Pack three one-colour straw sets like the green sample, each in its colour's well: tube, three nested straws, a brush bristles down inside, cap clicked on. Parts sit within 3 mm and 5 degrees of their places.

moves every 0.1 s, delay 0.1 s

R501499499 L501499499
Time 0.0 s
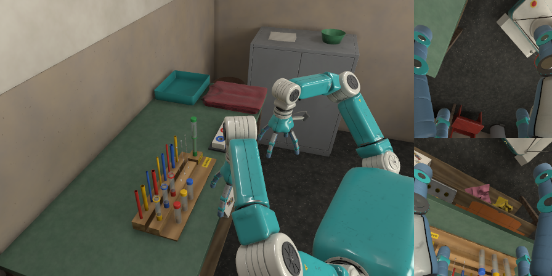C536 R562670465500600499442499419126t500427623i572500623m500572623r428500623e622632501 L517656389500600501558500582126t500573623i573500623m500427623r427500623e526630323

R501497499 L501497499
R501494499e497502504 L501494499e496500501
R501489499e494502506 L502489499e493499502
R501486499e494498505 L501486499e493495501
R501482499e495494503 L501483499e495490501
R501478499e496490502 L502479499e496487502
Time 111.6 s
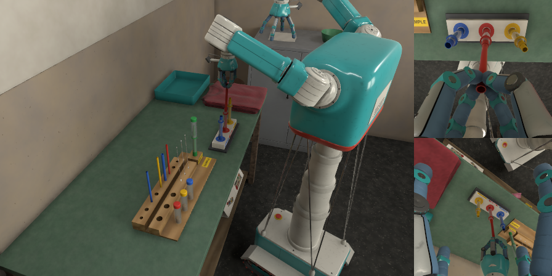C536 R575607582500600500452500412126t500427623i572500623m500572623r428500623e630571624 L520657556499600496456503590004t500507623i509500623m500489624r492500622e511580490

L501541499i477496484m501528480r521496486
L502540499i477496484m501528480r521496486
L501533499i477496484m501528480r521496486
L501524499i477496484m501528480r521496486
L500513499i477496484m501528480r521495486
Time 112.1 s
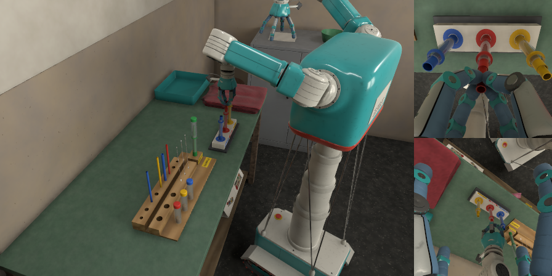C536 R575607582500600500452500412126t500427623i572500623m500572623r428500623e630571624 L520677555500600496456503590004t500507623i509500623m500489624r492500622e509592494

Lt500487492i477495484m501528480r521495486
Li477495484m501528480r521495486
Li477495484m501528480r521495486
Lt500490494i482498489m501522486r516498490
Lt500496498i493499497m500508496r506499497
Lt500501500i501500500m500499500r499500500
Lt500502500i502500500m500498500r498500500
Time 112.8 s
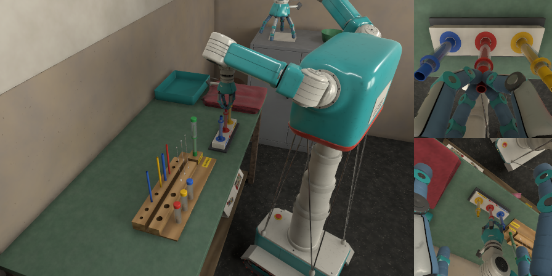C536 R575607582500600500452500412126t500427623i572500623m500572623r428500623e630571624 L519683555499600496456503590006t500508623i510500623m500489624r491500623e509594495

Lt500503500i503500500m500497500r497500500
Lt500504499i504500499m500497499r496500499
Lt500506500i505500500m500496500r495500500
Li503500500m500498499r497500500
Lm500499500
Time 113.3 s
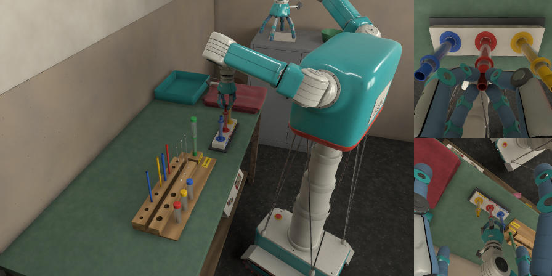C536 R575607582500600500452500412126t500427623i572500623m500572623r428500623e630571624 L519682555499600496456503590016t500514623i515500623m500484624r486500622e509594495

hold
L501497499
L501487499e502491499
L500475498e502483495
L493468490
L485467480
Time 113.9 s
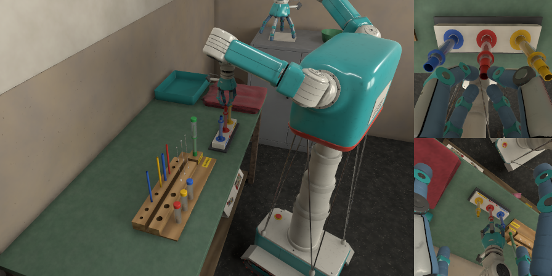C536 R575607583500600500452500412126t500427623i572500623m500572623r428500623e630572624 L519676555499600496456503590019t500516623i515500623m500484623r485500623e509590494

L477472469
L473477463
L470483459
L469488459
L468492458500500500500
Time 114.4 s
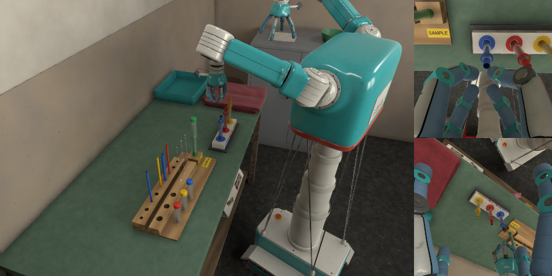C536 R575607582500600500452500412126t500427623i572500623m500572623r428500623e630571624 L506664537499600497456503590019t500516623i515500623m500484623r485500623e504582475

L468494458e496498458
L468495458501500500500e498499460
L468497458e500500460
L467498458
L467499458500500500500
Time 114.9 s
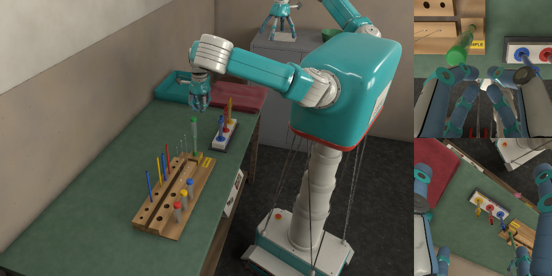C536 R575607582500600500452500412126t500427623i572500623m500572623r428500623e630571624 L488662514499600498456502590019t500516623i515500623m500484623r485500623e503581452

L467500458
L468500458
L468500457500500500500
L469500457501500500500
L470501457
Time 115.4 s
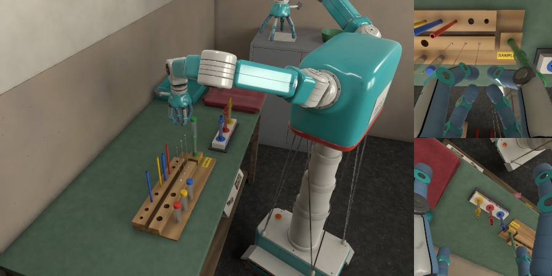C536 R575607582500600500452500412126t500427623i572500623m500572623r428500623e630571624 L471663491500600498456501590019t500516623i515500623m500484623r485500623e505585434

L471503457e505504483
L473512460500500500500
L477521465
L485527476
L493526489501500500500
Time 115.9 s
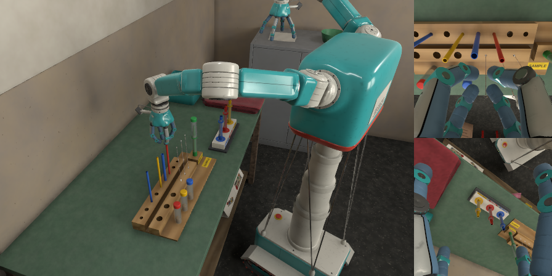C536 R575607582500600500452500412126t500427623i572500623m500572623r428500623e630571624 L457670470500600499456501590019t500516623i515500623m500484623r485500623e507589425

L499516497
L501505499
hold
hold
L500508500
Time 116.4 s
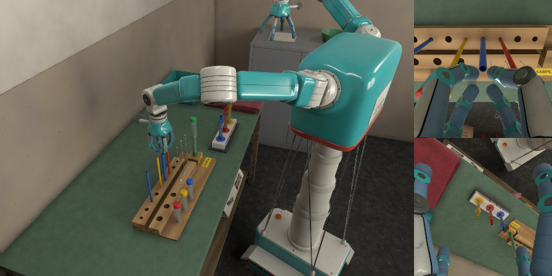C536 R575607582500600500452500412126t500427623i572500623m500572623r428500623e630571624 L456676469500600500456500590019t500516623i515500623m500484623r485500623e505592426

L500517500
L500520500
L500517499
L501509500
L501502499
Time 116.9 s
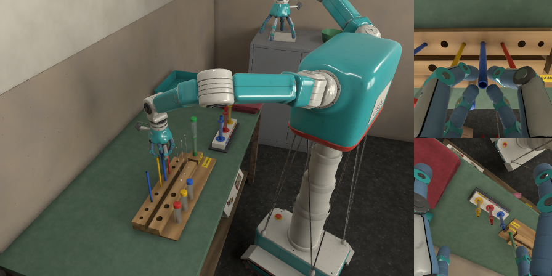C536 R574607582500600500452500412126t500427623i572500623m500572623r428500623e630571624 L455685469501600500456500590019t500516623i515500623m500484623r485500623e504596428

hold
hold
Lt500495500i496500500m500505500r503500501
Li495500500m500506500r504500501
Lt500494500i495500500r504500500
Lt500494500i495500500m500506500r506500500
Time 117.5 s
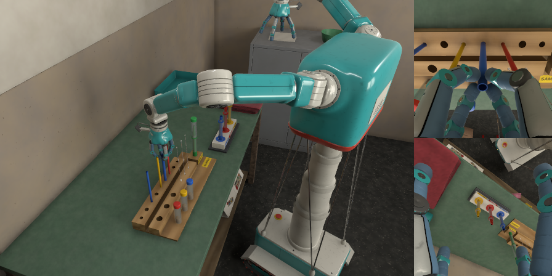C536 R575607582500600500452500412126t500427623i572500623m500572623r428500623e630571624 L455685469500600500456500590011t500512623i512500623m500488624r487500624e504596428

Lt500494500i495500500m500506500r506500500
Lt500500499i499500499m500502499r504500499
Lt500493495i490500494m500512493r510500494
Lt500486491i481500487m500521486r518500487
L501497500t500482489i475500483m500526482r524500483
